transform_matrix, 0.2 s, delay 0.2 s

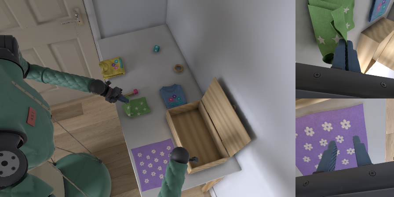R 681 -264 870, 0 0 -100, 0 -100 0, 31. L 534 208 877, 69 -28 -66, 65 -16 74, 2. Base. Camera 451 -537 2155, 14 49 -86, 96 -29 -1
right matrix: 1.000 -0.003 0.000 0.681 -0.003 -1.000 0.002 -0.264 0.000 -0.002 -1.000 0.870; gripper: 0.031
left matrix: 0.313 0.648 0.694 0.534 0.947 -0.161 -0.277 0.208 -0.068 0.744 -0.664 0.877; gripper: 0.002
base: 0.000 0.000 0.000

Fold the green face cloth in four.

right matrix: 1.000 -0.003 0.000 0.681 -0.003 -1.000 0.003 -0.264 0.000 -0.003 -1.000 0.870
left matrix: 0.180 0.822 0.540 0.544 0.982 -0.118 -0.147 0.204 -0.057 0.557 -0.829 0.883; gripper: 0.000
